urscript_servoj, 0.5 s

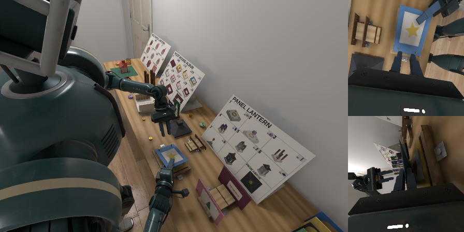R joints 2 28 -57 102 36 1 -118, 348 50 56, 54 82 -18, 2 -23 -97, 7. L joints 20 55 -36 121 -108 76 -38, 359 182 116, 5 -44 -90, -99 -12 1, 22. Torso joints 473. Base. Camera 164 -336 714, 31 69 -66, 93 -35 7
servoj([0.0310, 0.4916, -0.9924, 1.7821, 0.6347, 0.0088, -2.0572]) # right
rq_move(238) # right
servoj([0.3469, 0.9601, -0.6331, 2.1070, -1.8782, 1.3291, -0.6677]) # left
rq_move(204) # left
set_torso([0.473])
set_base([0.000, 0.000, 0.0000])

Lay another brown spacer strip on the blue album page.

servoj([0.0139, 0.4814, -0.9693, 1.7923, 0.6196, -0.0257, -2.0702]) # right
rq_move(172) # right
servoj([0.6732, 0.7184, -0.7068, 1.8330, -1.8638, 1.5232, -0.6834]) # left
